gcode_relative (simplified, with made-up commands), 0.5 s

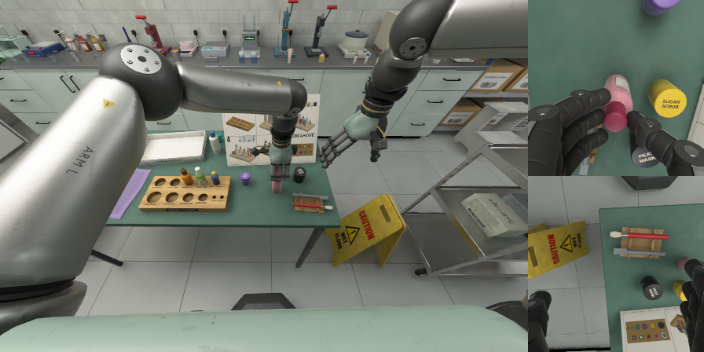R 496 -261 255, 0 0 -100, 0 100 0, 126, tips 0 -75 145, 23 74 147, 0 74 147, -23 74 147. L 564 -67 114, 0 0 -100, 100 1 0, 18, tips 0 18 145, 23 -14 146, 0 -18 147, -23 -14 146. Base. Camera 133 -4 614, 64 -1 -77, -2 -100 0

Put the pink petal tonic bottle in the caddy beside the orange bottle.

T2 G91 G1 X-0.9 Y3.6 Z45.3 A0.0 B0.0 C0.0 S3.4
T2 M100 (thumb) 0.0 -1.3 -0.2
T2 M100 (index) 0.0 1.2 -0.1
T2 M100 (middle) 0.0 0.1 0.2
T2 M100 (ring) 0.0 0.9 -0.2
